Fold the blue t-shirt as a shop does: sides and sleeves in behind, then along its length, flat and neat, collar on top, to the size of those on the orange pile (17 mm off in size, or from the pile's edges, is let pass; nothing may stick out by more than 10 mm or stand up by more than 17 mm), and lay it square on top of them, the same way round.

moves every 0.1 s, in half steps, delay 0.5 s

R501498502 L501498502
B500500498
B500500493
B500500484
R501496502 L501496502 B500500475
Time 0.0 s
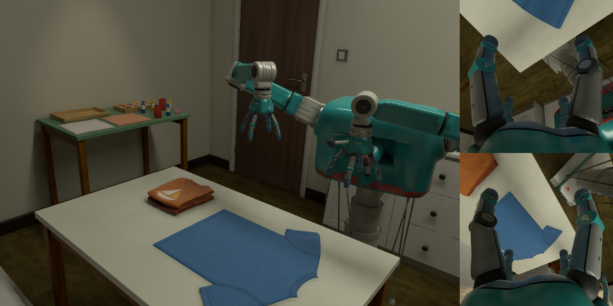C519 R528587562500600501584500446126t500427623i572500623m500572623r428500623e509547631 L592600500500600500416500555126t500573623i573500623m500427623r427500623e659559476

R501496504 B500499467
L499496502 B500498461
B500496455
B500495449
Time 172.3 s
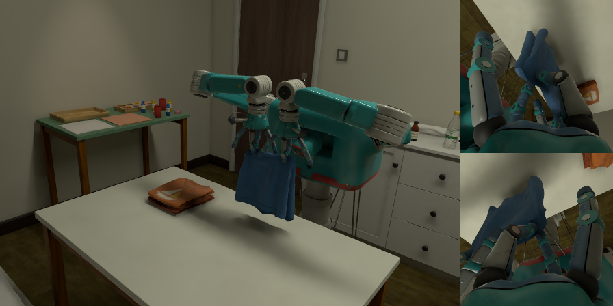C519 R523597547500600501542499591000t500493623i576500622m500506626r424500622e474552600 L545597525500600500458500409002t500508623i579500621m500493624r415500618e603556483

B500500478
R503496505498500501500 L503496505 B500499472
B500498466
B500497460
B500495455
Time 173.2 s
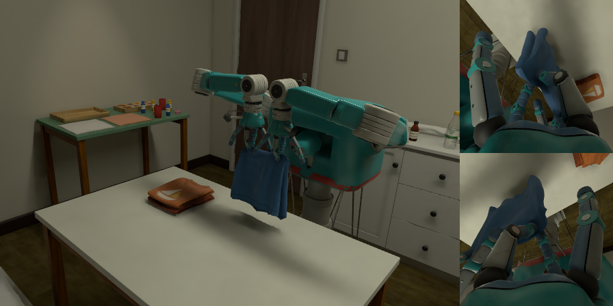C519 R519596553499600500550500587000t500493623i576500622m500506626r424500622e475551610 L539597529500600500450500413002t500508622i579500621m500493624r415500618e592556482

B501486432
R499498502500502500500 B502483428
B502481427
B503478427
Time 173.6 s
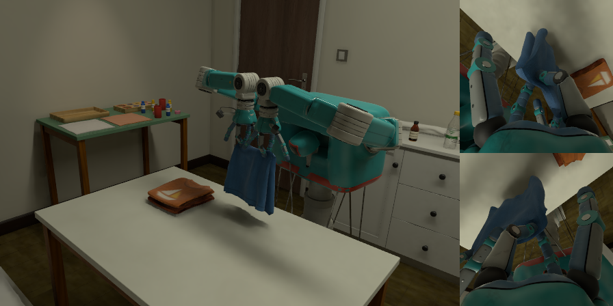C519 R513597563499600500562500578000t500493623i576500622m500506626r424500622e479552627 L529597537500600500438500422002t500508622i579500621m500493624r415500618e575556482

L500496500 B504475423
B504473427
B504470432
B504467428
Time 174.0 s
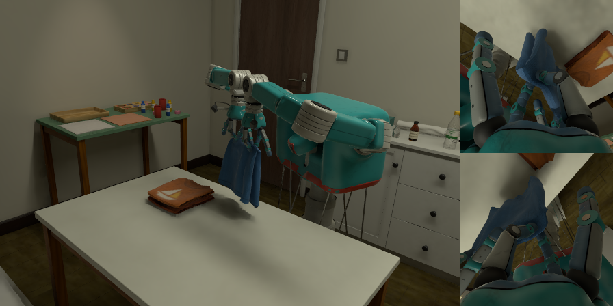C519 R508596580499600500577500563000t500493623i576500622m500506626r424500622e487551649 L519597551500600500423500436002t500508622i579500621m500493624r415500618e552556487

L501498502 B504464432
B504461437
B504458440
B503455444
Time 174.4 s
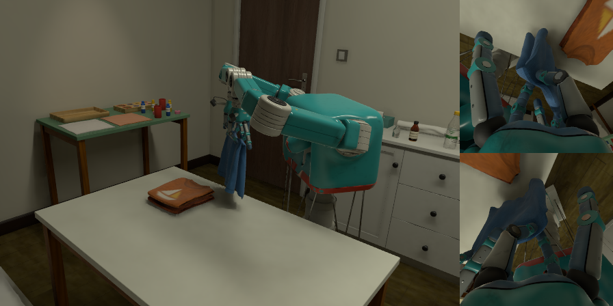C519 R505597600500600500591500542000t500493623i576500622m500506626r424500622e503552672 L508597570500600500410500457002t500508622i579500621m500493624r415500618e525556500

R499498502 B502452445
B502449447
B501446451
B501444454
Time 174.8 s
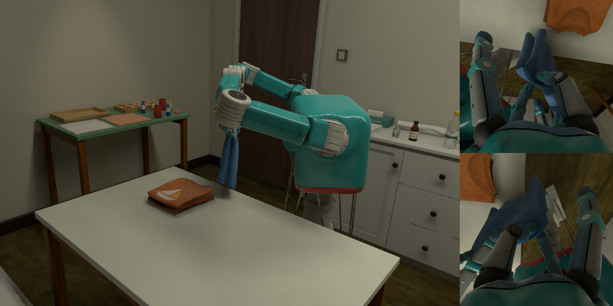C519 R506597619500600500598500519000t500493623i576500622m500506626r424500622e524552692 L502597589500600500402500480002t500508622i579500621m500493624r415500618e499556520

B500441457
B500439463
B500436468
B499434473
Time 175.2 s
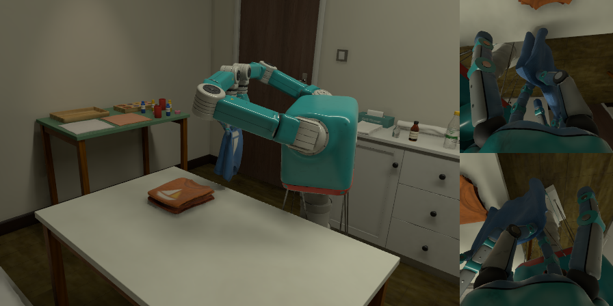C519 R512596639500600501600500493000t500493623i576500622m500506626r424500622e545552704 L500597611500600500400500507002t500508622i579500621m500493624r415500618e480556542

B498432477
B498430483
B498428489
R501498498500498500500 B497427495
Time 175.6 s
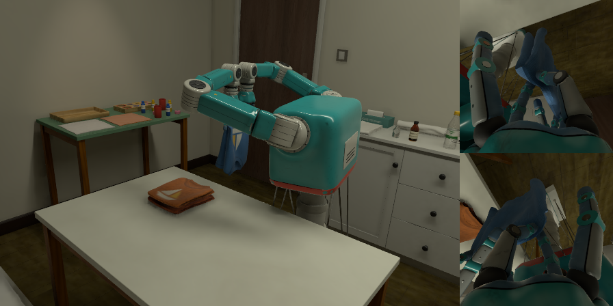C519 R519596653500600501596500473000t500493623i576500622m500506626r424500622e564552710 L501597628500600500403500526002t500508622i579500621m500493624r415500618e469556564

B497425502
B496425498
B495426489
B498427480
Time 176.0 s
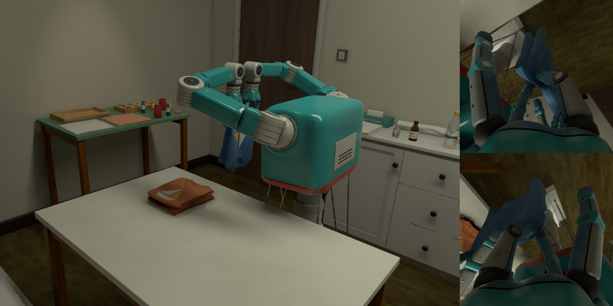C519 R525596662500600501592500460000t500493623i576500622m500506626r424500622e577552712 L504597640500600500408500539002t500508622i579500621m500493624r415500618e463556581

B507427477
R502500509 B521427504
B532428520
B540429522
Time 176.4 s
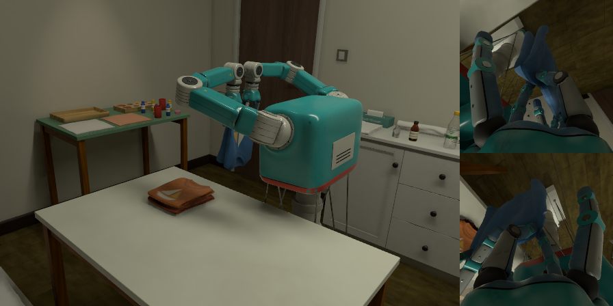C519 R524597662500600501592500462000t500493623i576500622m500506626r424500622e576552713 L503597640500600500408500538002t500508622i579500621m500493624r415500618e463556581

R502496499 B548430523
L504496499 B557431523
B561432523
B565433523
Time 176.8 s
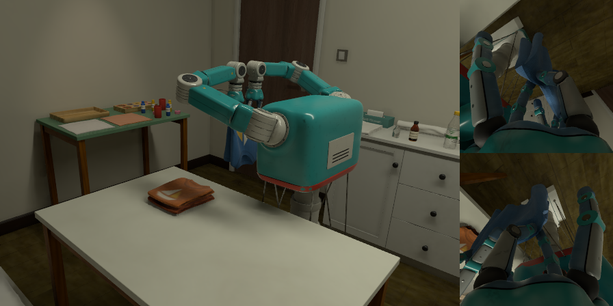C519 R527597671500600500589501455000t500493623i576500622m500506626r424500622e582552717 L504597649500600500411500545002t500508622i579500621m500493624r415500618e459556593

B567435523
B566436523
B564437523
R501498498 B559438524
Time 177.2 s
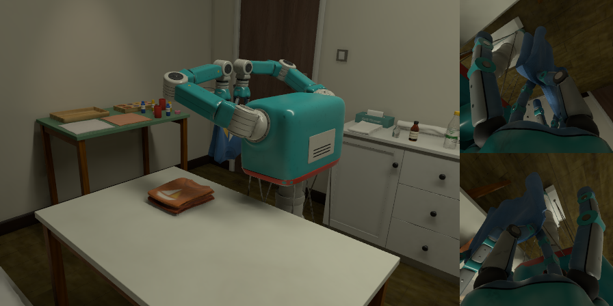C519 R511596685500600501589500455000t500493623i576500622m500506626r424500622e567551731 L489597663500600500411500545002t500508622i579500621m500493624r415500618e444556608

B552439524
B544439524
B535440524
B523440524
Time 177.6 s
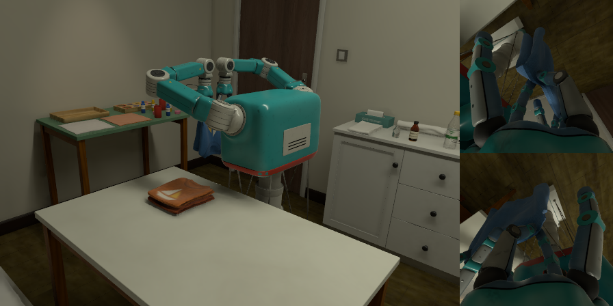C519 R491596704500600501589500455000t500493623i576500622m500506626r424500622e547552750 L469597683500600500411500545002t500508622i579500621m500493624r415500618e424556627

B512440524
B505440527
B503440531
B501442519
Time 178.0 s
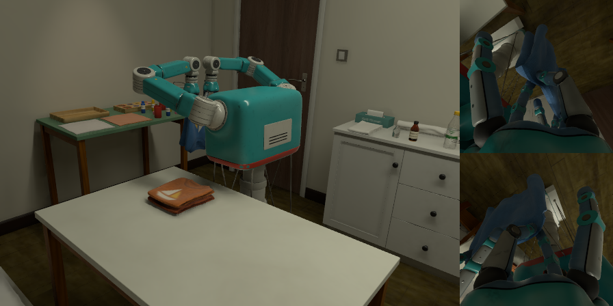C519 R475597720500600500589500455000t500493623i576500622m500506626r424500622e531552766 L453597698500600500411500545002t500508622i579500621m500493624r415500618e408556642

B500443514
B501444524
B500445527
B500445540
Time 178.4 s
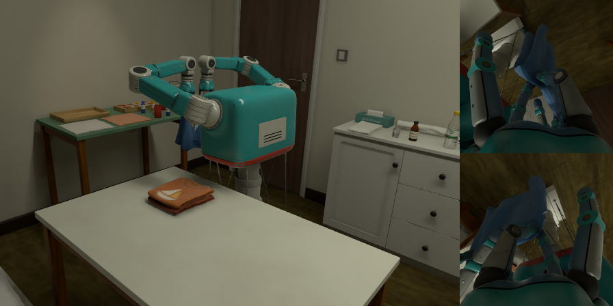C519 R469596722500600500591500458000t500493623i576500622m500506626r424500622e523552770 L448597700500600500409500542002t500508622i579500621m500493624r415500618e404556642

L499498498 B500447545
R501496498 B499449548
B499450562
B497453561
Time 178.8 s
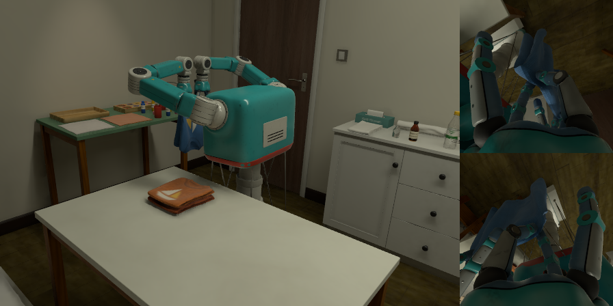C519 R465597718500600501593500464000t500493623i576500622m500506626r424500622e516552770 L445597695500600500407500536002t500508622i579500621m500493624r415500618e406556635

B496455561
B495458561
R502498499 L501498498 B496462559
R501498498 B497465561
